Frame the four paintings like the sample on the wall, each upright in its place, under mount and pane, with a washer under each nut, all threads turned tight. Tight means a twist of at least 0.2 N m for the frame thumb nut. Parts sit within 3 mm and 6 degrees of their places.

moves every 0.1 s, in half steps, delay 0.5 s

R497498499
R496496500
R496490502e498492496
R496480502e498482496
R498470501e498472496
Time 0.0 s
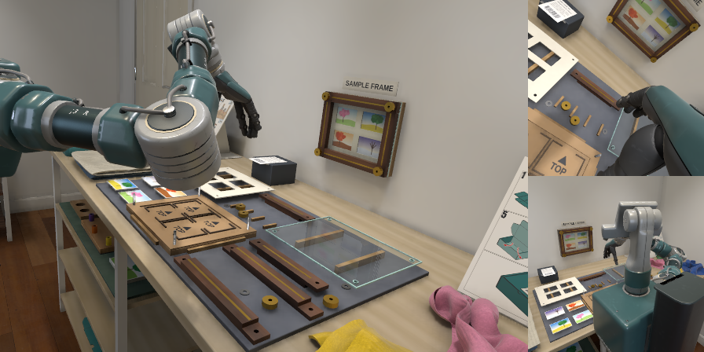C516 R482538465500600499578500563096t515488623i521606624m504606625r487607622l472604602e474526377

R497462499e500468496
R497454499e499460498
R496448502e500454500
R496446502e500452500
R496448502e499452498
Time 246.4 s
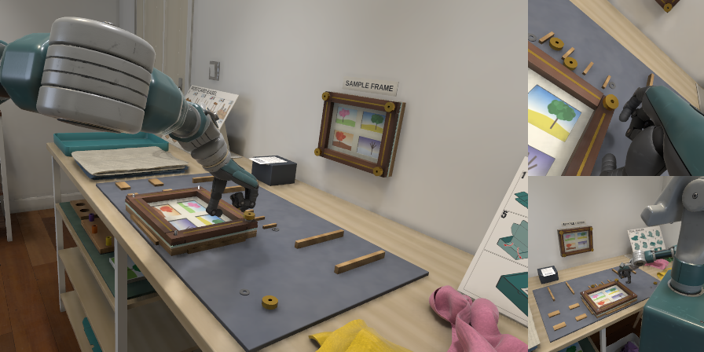C516 R490577443500600500579500561027t516517608i516574608m507544575r490540566l479539560e459507349

R527504408499468498500t501502500e461506461
R526506406499468498500t501508498i501494498m500500499r500500499l500500499e461534454
R524516411500468500500t500502500i500501500m501500500r500500501l500500501
R514542436502476499500t500500501m500500501l500500501
R508566465500484500500m500500501r500500501l500500501
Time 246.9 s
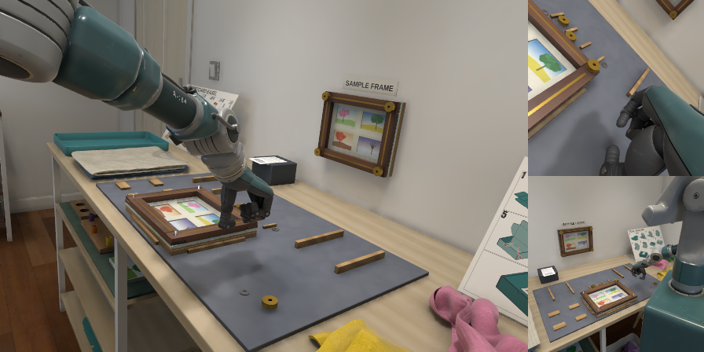C516 R496575419500600499561501579013t517526606i518564607m507544574r490540565l478539559e446493335

R500568487
R499550498
R498524501
hold
hold
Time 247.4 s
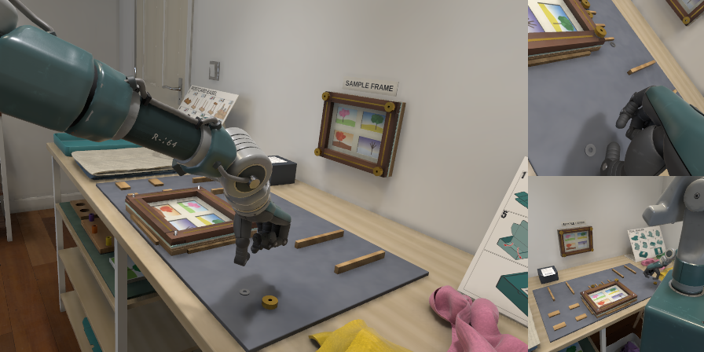C516 R502581398500600500541500591010t517529606i518565607m506543574r490540566l479539560e438500326

hold
hold
hold
R499500503
hold
hold
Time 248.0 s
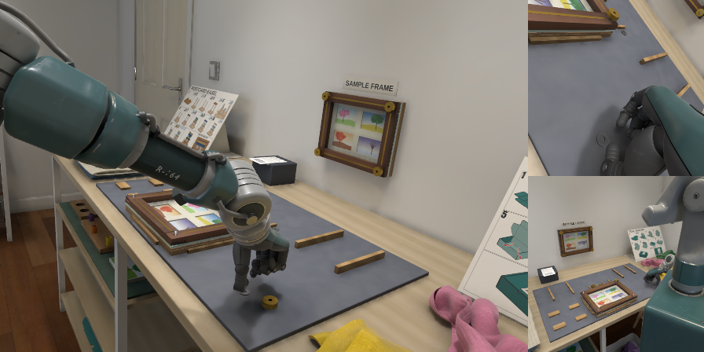C516 R502590397500600500539500592011t517528607i518566607m506543574r490540566l478539560e440504327

hold
R496498502
R495502503
R492506502
R492508502
R492508502
R493508503
R493510503
R494510501
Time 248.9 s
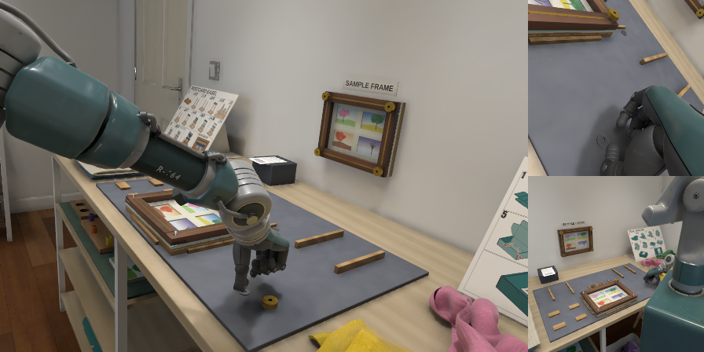C516 R502590397500600500539500592011t517528607i518566607m506543574r490540566l478539560e441504328

R496510500
R498510501
R499510503
R499508503
R498506501
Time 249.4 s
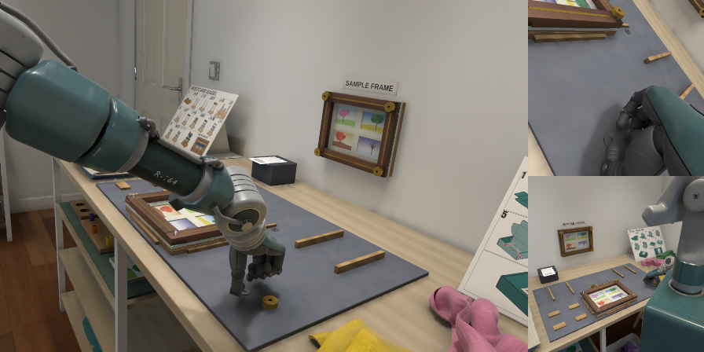C516 R501593397500600500539500592011t517528607i518566607m506543574r490540566l478539560e441504328

R498504501
R498498501
hold
hold
hold
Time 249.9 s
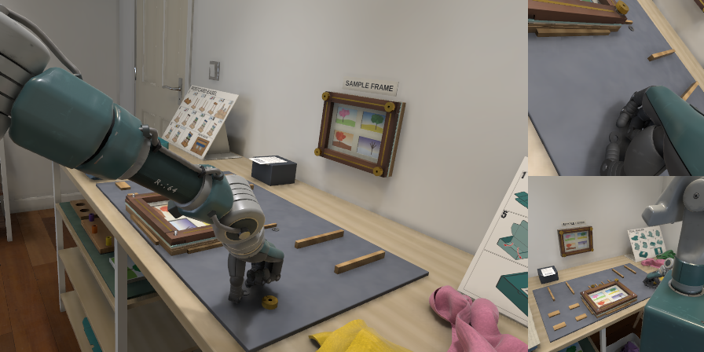C516 R501596397500600500539500592011t517528607i518566607m506543574r490540566l478539560e442505328

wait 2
Rt500505500i500496501
hold
Ri500495500
Rt500502500i501495500
Ri501495500
Rt500497499i500499499
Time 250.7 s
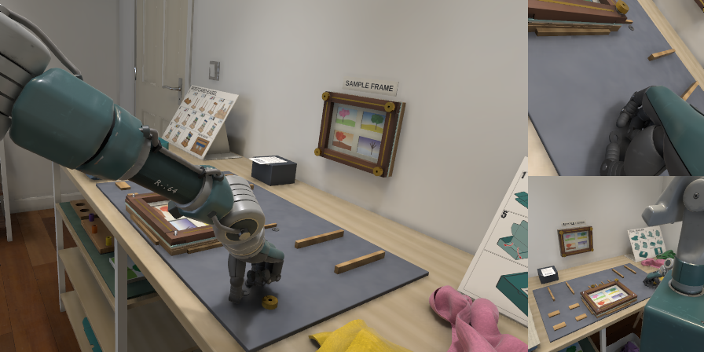C516 R501596397500600500539500592011t518528607i518566607m506543574r490540566l478539560e442505328

Rt500500498i500498498m500500499r500500498l501500498
Rt500502498i500497498m500500497r500500497l501500497
R496500502t501504499i501496499r500500497
Rm500500497r500500497l501500497
R496502502m500500497r500500497
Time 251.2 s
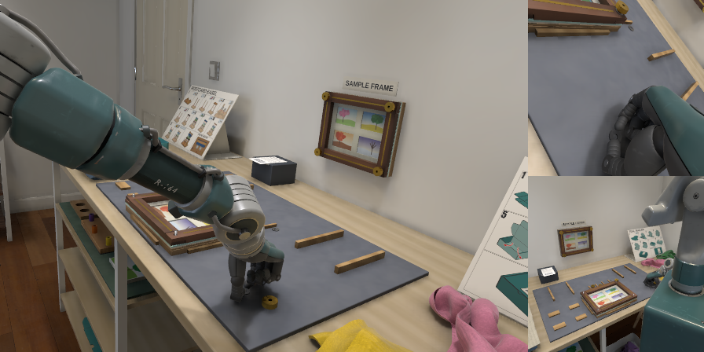C516 R501596397500600500539500592004t518533607i518560608m506543574r490540566l478539560e442505328

R498502501500498500500t500503498m500500497r500500497l501500498
Rm500500497r500500497l500500498
hold
Rm500500497r500501498l500501498
hold
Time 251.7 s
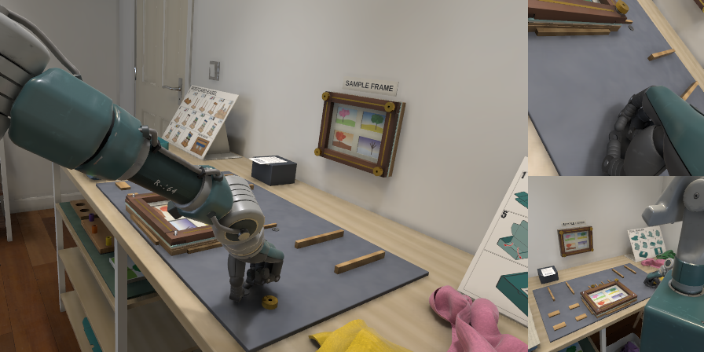C516 R501596397500600500539500592004t518532606i518560608m506543571r490540563l479539557e442505328

hold
R496496502m500501499r500501499l500501499
R496486502
R499474503
R498462501r499501499
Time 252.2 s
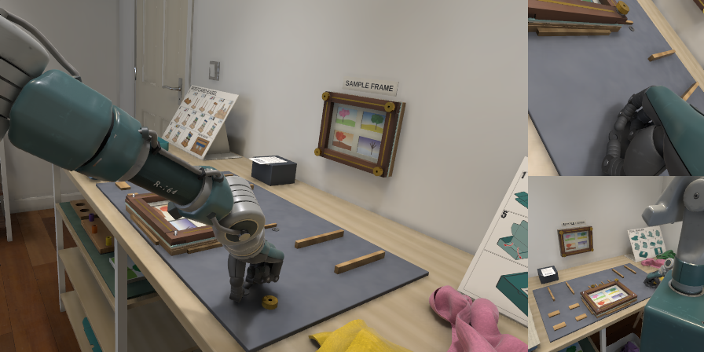C516 R501596397500600500538500592004t518532606i519560608m507543566r490540559l479540553e442505328

R496444500
R493428503
R471434523
R446454545
R427478561
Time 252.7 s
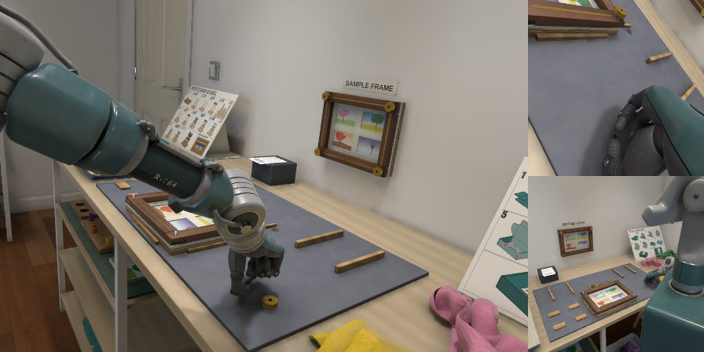C516 R501593397500600500538500592004t518533606i519560608m506544565r490541558l478541552e441504328

R420494569
R416502571
R416502571
R416500571e523488525
R421500566e523514516
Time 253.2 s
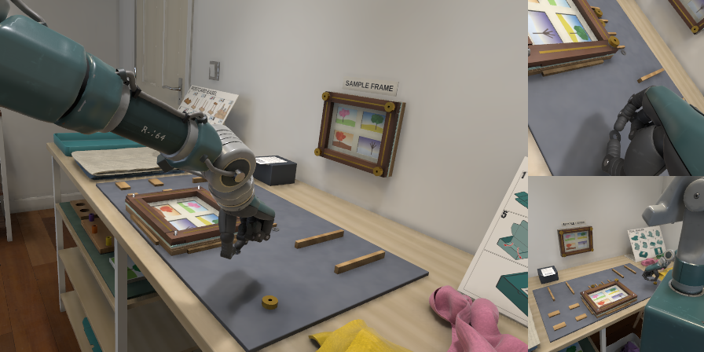C516 R494579403500600500538500592004t518533606i519560608m506544565r490542557l478541552e436497325

R439500553t500502499i501495497
R457500536
R477500517
hold
R498500501
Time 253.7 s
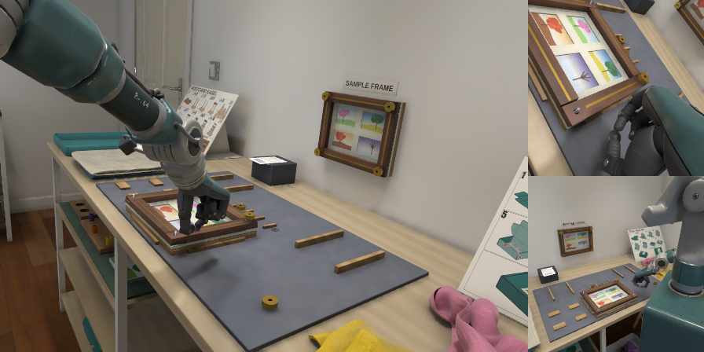C516 R473579421500600500538500593004t518533606i519560608m506544565r490542557l478541552e440488331

hold
R496502502
R491512504
R486522507
R486526509
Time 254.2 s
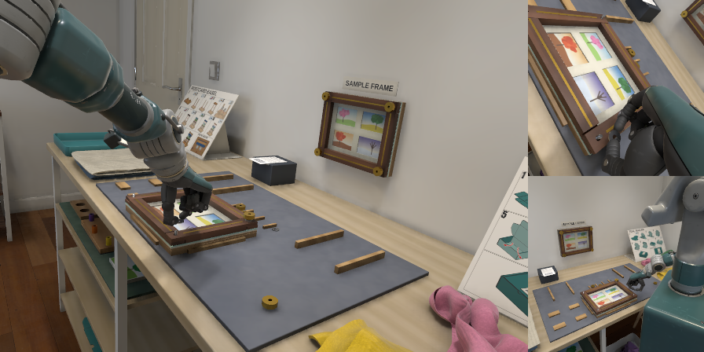C516 R466579427500600500538500593004t518532607i519559608m506544565r490542557l478541552e444493333

R492520506
R495512503
hold
hold
hold
R498500501
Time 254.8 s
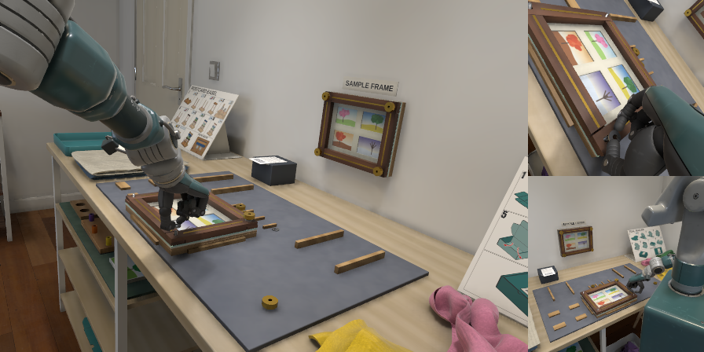C516 R464582428500600500538500593004t518532607i519559608m506544565r490542557l478541552e446495334

R500502500
R500506500
R500510500
R498510501
R498510501
R496508502
hold
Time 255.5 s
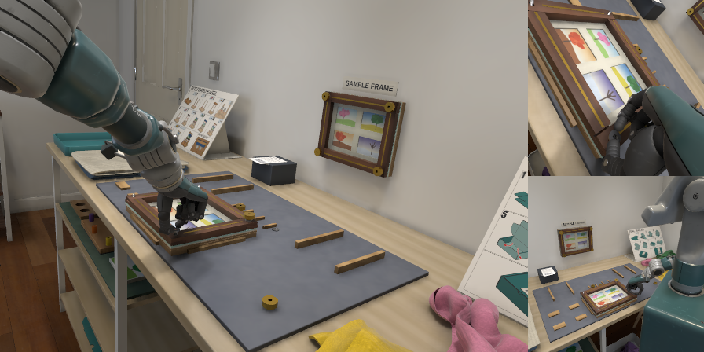C516 R464584428500600500538500593004t518532607i519559608m506544565r490542557l478541552e446496334

R498500501
hold
hold
hold
hold
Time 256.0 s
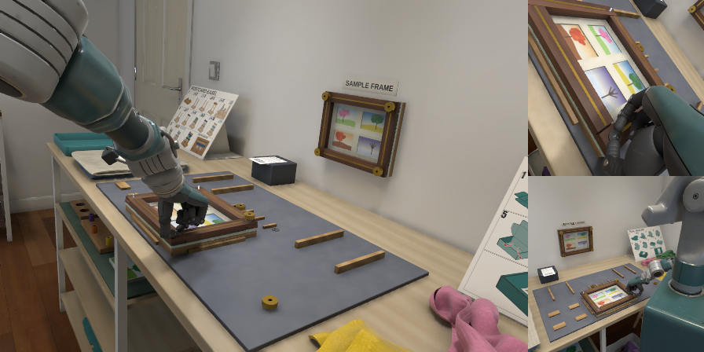C516 R464586428500600500538500593005t518532607i519559608m506544565r490542557l478541552e447497335

hold
R496498500i500497499
Rt500501500i500499500
R498496501t500499500i500501500
R498496501t500498500
R498496501t500497500i500503500
R496494500t499494500i499508500m500499504r500500502l500499502
R497478499t499493501i498509500m500500506r501497504l501497503
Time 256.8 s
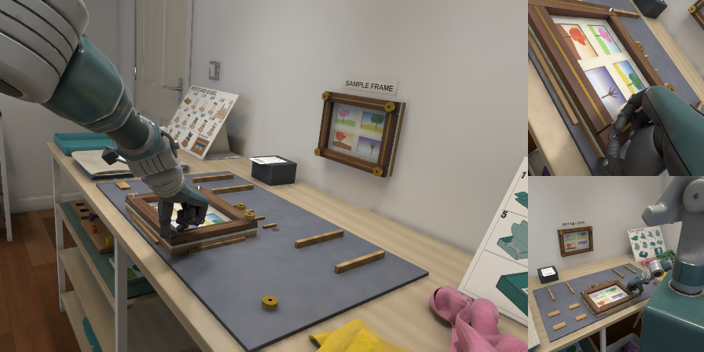C516 R464586428500600500538500593005t518532607i519559608m506544565r490542557l478541552e447497335

R501462497t499495500m500499507r500499506l500499505
R515456486m500500505r500500504
R535460470m500500503r500501503l500500502
R559474452m500500502r500500502l501500502
R574490441500502500500r500500502e477472489
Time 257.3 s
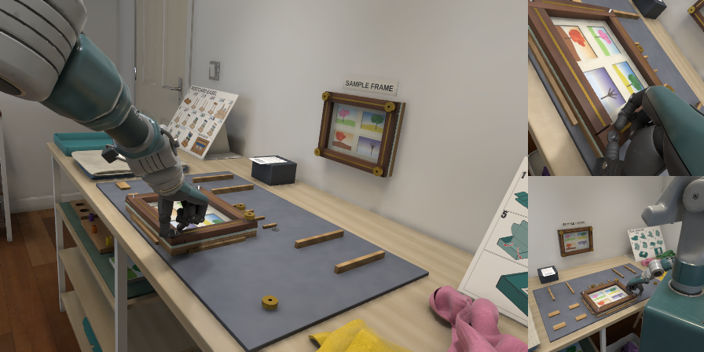C516 R464585428500600500538500592010t518529607i519563608m507544565r490542558l478541552e447496335

R582498435r500500502l500500502e480502481
R581498433l500500501
R579498434
R579500434
R580500435
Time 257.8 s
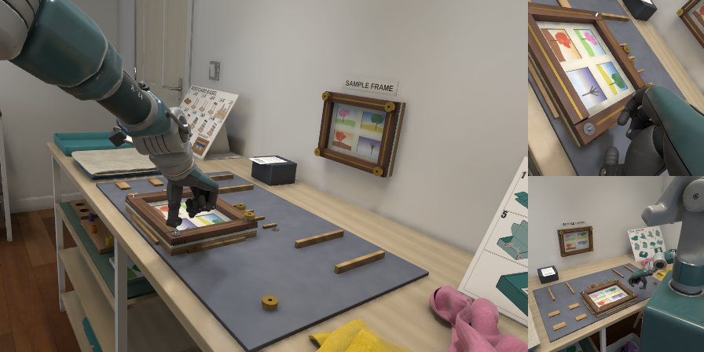C516 R471576422500600500538500593018t517524607i517570608m506544573r490541564l478539558e441487332

R580500435
R578502436
R574510441
R555536456
R531562476
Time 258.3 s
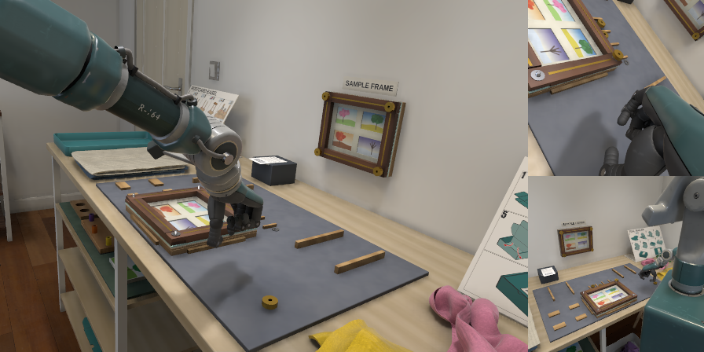C516 R492576405500600500539500592018t517524607i517570608m506543574r490541566l478539559e437492327

R511564490499500498500
R502548499
R498524501
hold
hold
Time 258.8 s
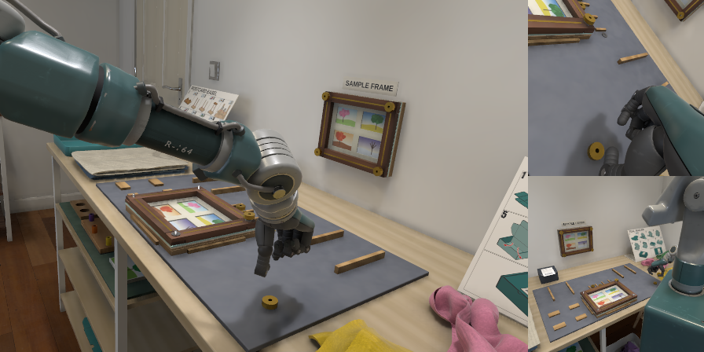C516 R511579389499600500539500592018t517524607i517570608m506543574r490541566l478539559e440502327

hold
R496500500
R492504502
R490506502
R490506502
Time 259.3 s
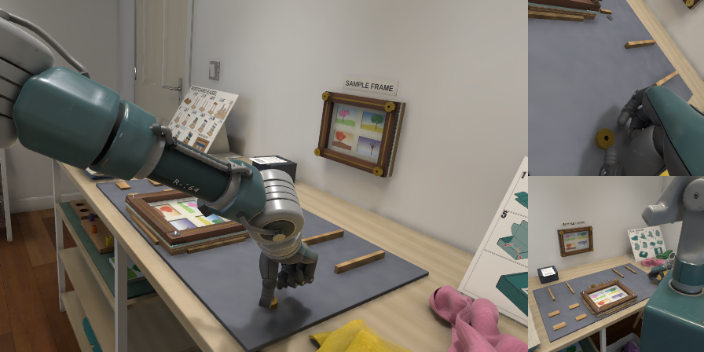C516 R513590388500600500539500592018t517524607i517570608m506543574r490541566l478539559e442506329

R492508502
R494510501
R496510502
R498510501
R498510501
R498510501
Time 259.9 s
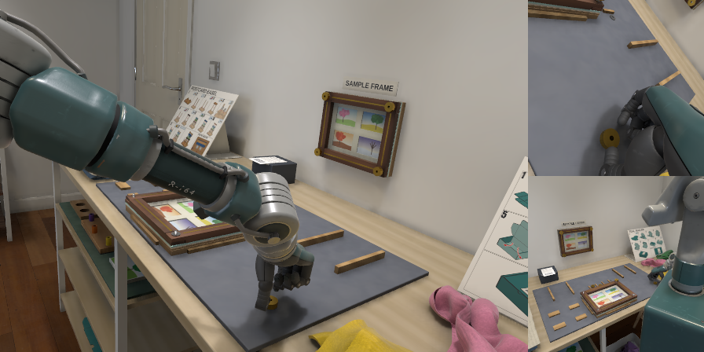C516 R512591388500600500539500592018t517524607i517570608m506543574r490541566l478539559e442506329

R498508501
R498508501
R498506501
hold
R498498501
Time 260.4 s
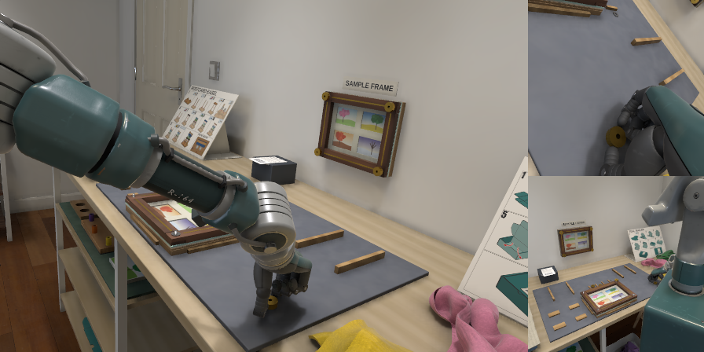C516 R511594388500600500539500592018t517524607i517570608m506543574r490541566l478539559e442507329

hold
hold
hold
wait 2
Rt500504500i500496500
Rt501505500i501495500
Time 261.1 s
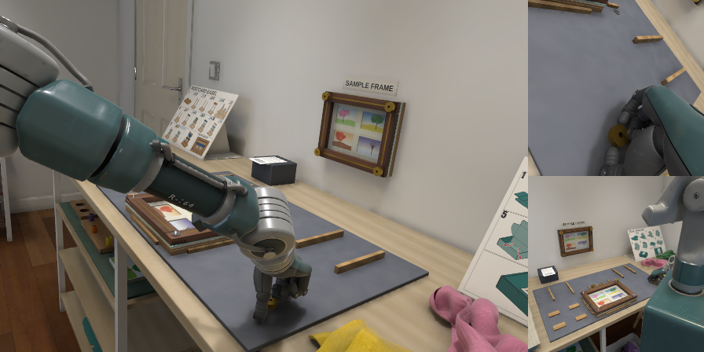C516 R511596388500600500539500592018t517524607i517570608m506543574r490541566l478539559e443508329

Ri501495500
R498496501t500503500i500495500
Rt500501500i500499500
R496498502t499499499i500498499
Rt500502497i501496497m500500497r500500497l500501498
Rt500505497i501494497l501500497
Rm500500497r500500497l501501497
Rt501506499i501493498m500500497r500500497l501501498
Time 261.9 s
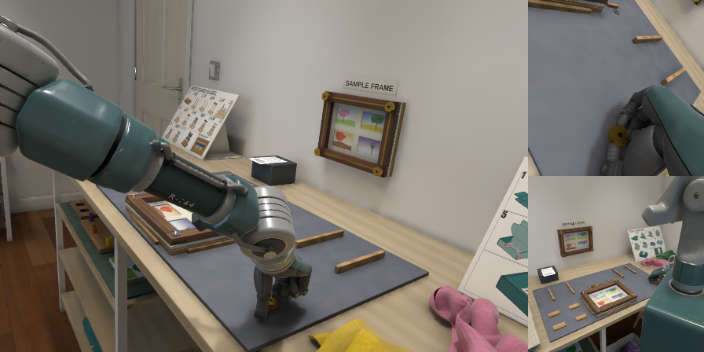C516 R511596388500600500539500592011t517528607i517564608m507543574r490541566l478539559e443508329

Rm500500497r500500497l501500498
Rt501506498m500500497r500500497l500500498
Ri501493497m500500497r500500497l500500498
R498494501
R498484501m500500497r500501497l500501498
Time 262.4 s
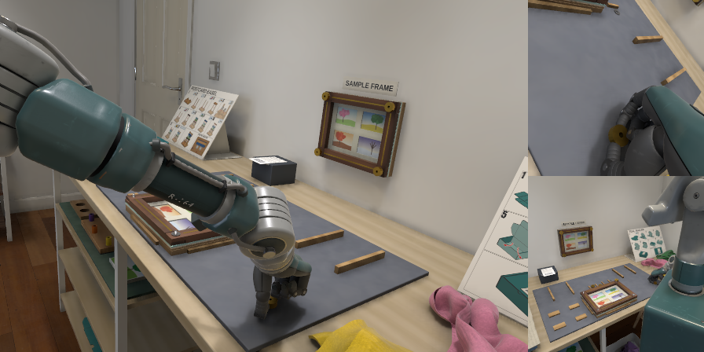C516 R511596388500600500539500592009t517529606i518563607m507543571r490541563l479540556e443508329

R498474501
R498460501
R496448502m500501498r499501499l500501499
R490430507498500501500
R477426517493500503500
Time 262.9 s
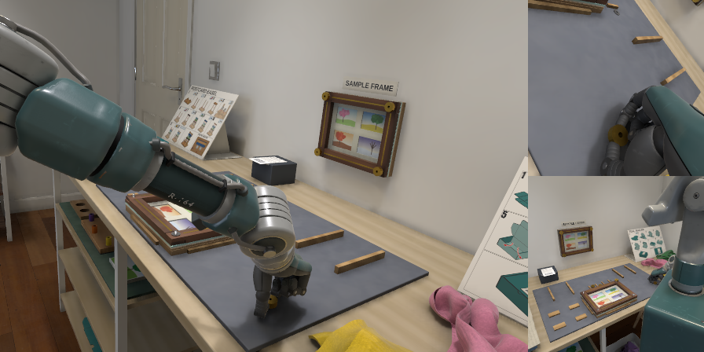C516 R511595388500600500539500592009t518529606i518563608m507543566r490541559l479540553e443508329

R454444542482500509500
R433470563473500513500
R421486575473500513500
R418492574478500510500
R417496573487500506500
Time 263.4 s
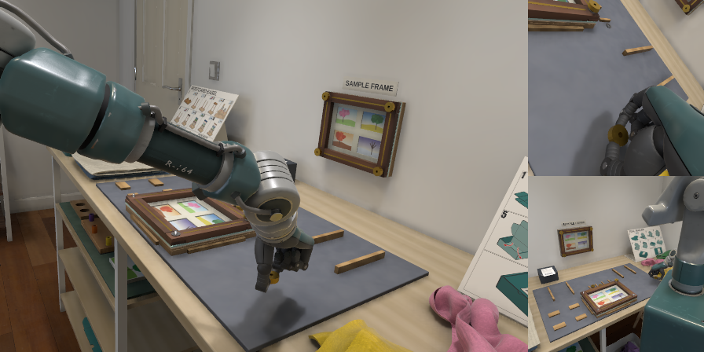C516 R510582389500600499539501592009t518530606i518563608m507544563r490542556l478542551e440503327

R417498568496500502500
R417502568507500497500
R416504566517500494500
R417510564524502491500
R425510556526502490500e497506493
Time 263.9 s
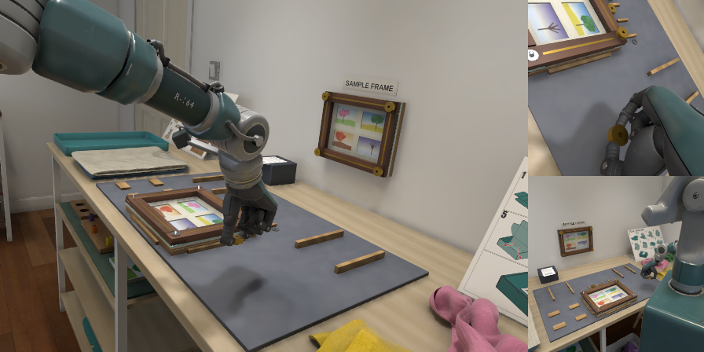C516 R493576404491597479538523590009t518530606i518563608m507544563r490542556l478542551e443492332

R440508542523500492500e497516495
R461504530517500494500
R480504514
hold
hold
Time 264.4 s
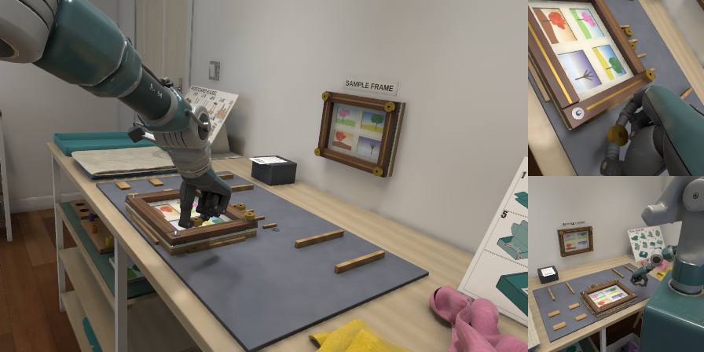C516 R473577422496599490539511592009t518530606i518563608m507544563r490542556l478542551e444489334

hold
hold
hold
hold
hold
R490512502
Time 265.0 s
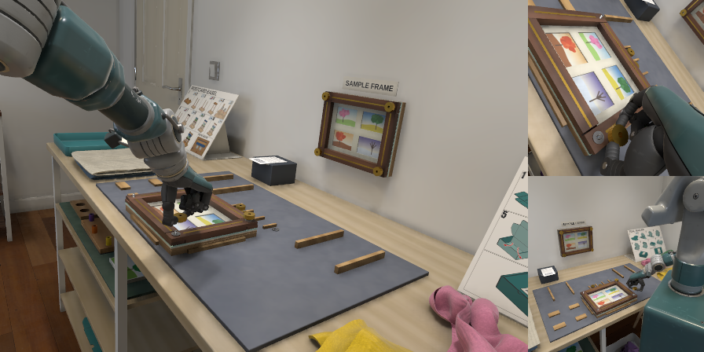C516 R466578427500600500539500592009t518530606i518563608m507544563r490542556l478542551e444492333

R483522506
R483524506
R489518505
R495510503
hold
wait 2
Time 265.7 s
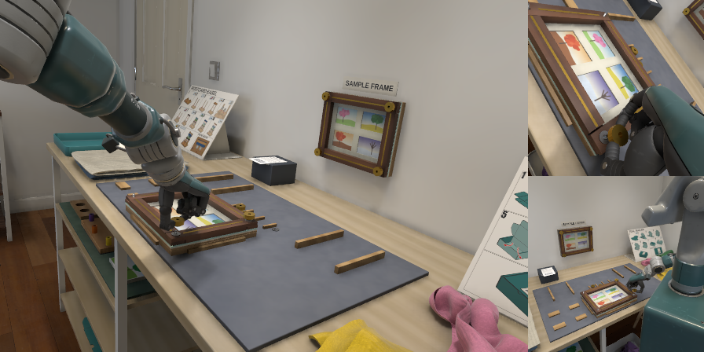C516 R464581428500600500539500592009t518530606i518563608m507544563r490542556l478542551e445493334

R498502501
R498504501
R498506501t499505498i501492497m500501500r500501499
R498506501
R498506501
R499508498
R499506498
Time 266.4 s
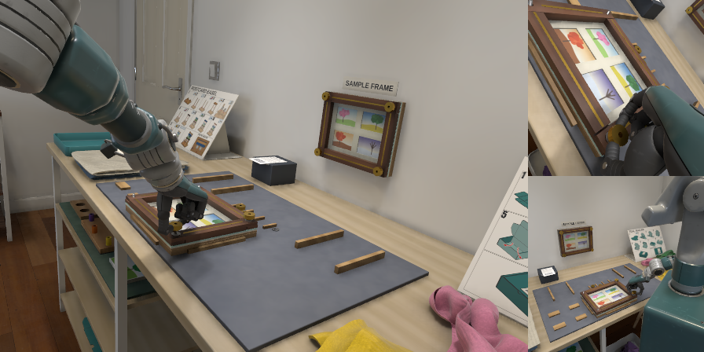C516 R464584428500600500539500592009t518530606i518563608m507544563r490542556l478542551e446495334

R497498499
hold
hold
hold
hold
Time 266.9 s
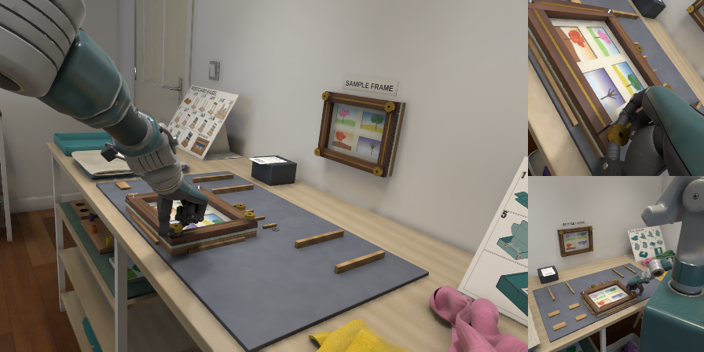C516 R464585428500600500539500592009t517530606i518563608m507545563r490543556l478542551e447496335

hold
R499500498t500503498i501494497
Rt500501499i500498499
Rt500499500i500501500
Rt500498500i500501500
Rt500497500i500501500
Ri500502500
Rt499494500i499506499m500499502r500499502l500499501
Rt497489502i498513499m500498506r500498504l500498503
Rt497486506i498515505m500498507r500499503l501498506
Rt498486512i498516514m500499507r500499506l500500504
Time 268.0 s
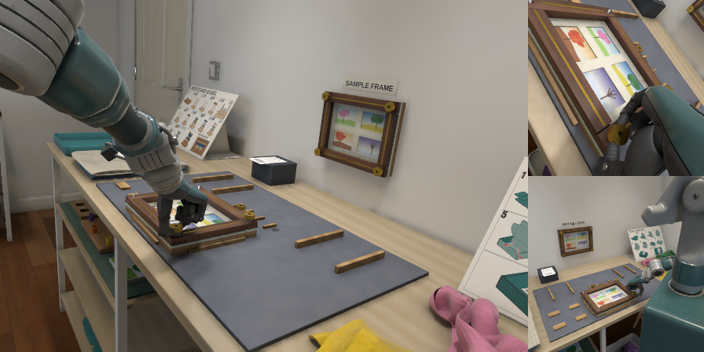C516 R464585428500600500539500592012t517528607i517565608m507545563r490543556l478542551e447496335

Rt500488515i500510516m500500505l500500503
Rt501492511m500501504r500500504
Rt502497505i501507507r500500502l501500502
Rt501499501i501510503r500500502
R501514502496500502500l501500501
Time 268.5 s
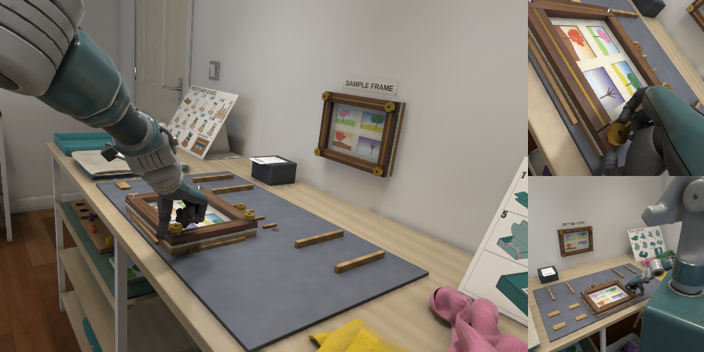C516 R464585428500600500539500592029t515516609i516578609m507543568r490541559l478540554e447496335

R498492501t500499500i499503500l500499501
R494480501t499499500i499499500r500500501
R496474500i499497499
R496476500
R495480498i500498499l501500500
